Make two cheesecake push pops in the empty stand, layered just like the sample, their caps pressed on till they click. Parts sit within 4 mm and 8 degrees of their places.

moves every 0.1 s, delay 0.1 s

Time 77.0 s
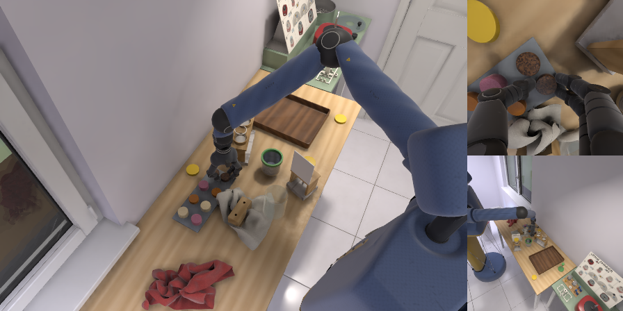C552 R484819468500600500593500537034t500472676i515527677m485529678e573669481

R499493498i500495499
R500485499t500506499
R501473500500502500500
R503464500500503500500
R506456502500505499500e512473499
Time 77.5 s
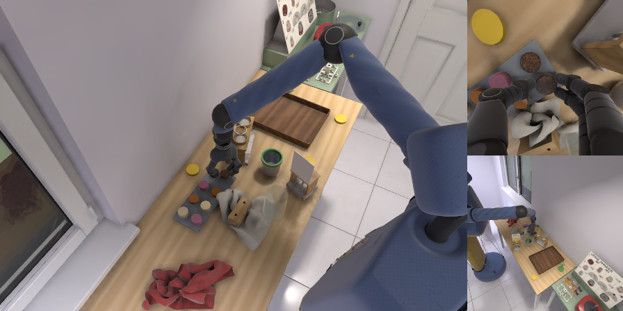C552 R484809468499600500594501535034t500471676i515527677m485529678e576663481

R508450506500506499500e516469499
R512448510500507499500e522470501
R516450514500506500500e526471502
R519454520500506500500
R519457524500507499500
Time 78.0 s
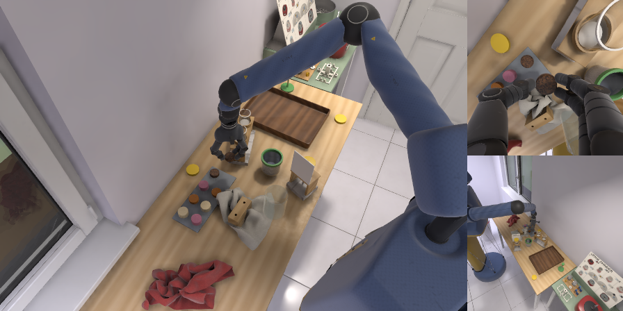C552 R491784475499600501597501524034t500471676i515527677m485529678e589646482

R519462530499507499500
R517467534500506499500
R514474535500505499500
R509480532500505499500
R505488524500504499500
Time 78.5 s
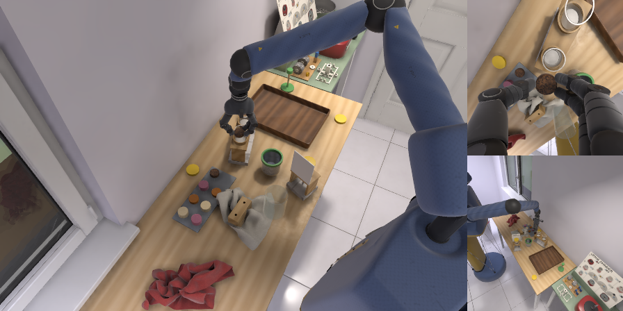C552 R500768492499600500599501513034t500471676i515527677m485529678e601639483

R502494515
R501499507501501500500
R501502502
R501503499
R500502498
